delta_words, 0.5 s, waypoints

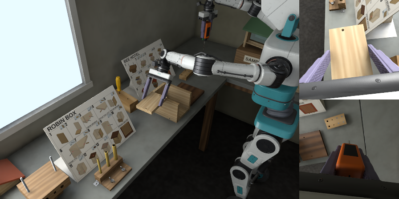R 376 656 1582, 0 100 0, 84 0 54, 42. L 4 804 1042, -33 81 -49, -82 1 57, 99. Base. Camera 985, -1 61 79, 100 1 0

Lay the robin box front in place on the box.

R up 1 close 10 L right 55 up 13 away 124 cw 2 close 10 B500500500
